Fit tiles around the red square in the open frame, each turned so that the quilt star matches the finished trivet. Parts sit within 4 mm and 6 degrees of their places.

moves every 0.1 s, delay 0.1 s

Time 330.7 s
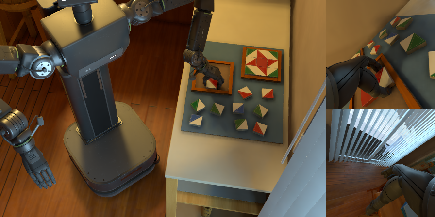C559 R402822387500600500558500419081t513490603i518589604m503590605r489590602l476588586e332760452 L551911532502600502401501514046t513491604i520433605m506433605r492464547l482465543e536812585

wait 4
Lt500495500i500502500m500503500
L499498501t501500500i500501500m500501500
L499497501t500501500i500499500m500499500
L499495500t500502500i500498500m500498500
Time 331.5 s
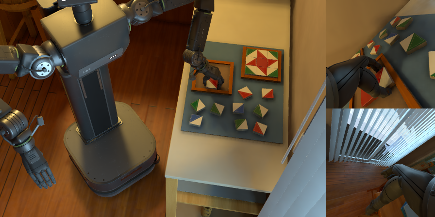C559 R402822387500600500558500419081t513490603i518589604m503590605r489590602l476588586e332760452 L551911532502600502401501514047t513492604i520432605m506432606r492464547l482465543e536812585

L499491500t500502500i500497500m500497500
L500487500500499500500t500503500i500497500m500497500
L506482499500496500500t500507500i500491500m500491500r500501503l500500502
L515480498500492500500t499506500l500501503
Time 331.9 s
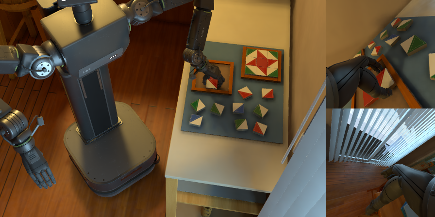C559 R402822387500600500558500419081t513490603i518589604m503590605r489590602l476588586e332760452 L551908532502600502401501514052t514494604i520430605m506430605r492464547l482465543e535811587

L529482494499486500500r500502506l501502505
L542486490499480500500l500501503
L555493487498473500500r500500503
L564499485498469500500r500500503l500500501
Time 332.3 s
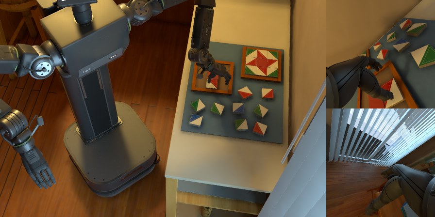C559 R402822387500600500558500419081t513490603i518589604m503590605r489590602l476588586e332760452 L559903530501600502400501500066t513500604i520422605m506422605r492466552l482467547e535809587

L565505485498468500500l501500503e519518462
L560508485499470500500e519517457
L548510488499476500500
L534509492499483499500l500500501
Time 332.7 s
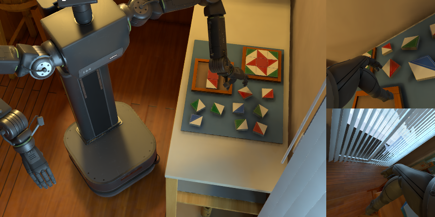C559 R402822387500600500558500419081t513490603i518589604m503590605r489590602l476588586e332760452 L580904525500600500406500466066t513500604i520422605m506422605r492466555l482467549e541815576

L520507496500490499500
L510503498500495499500
hold
hold
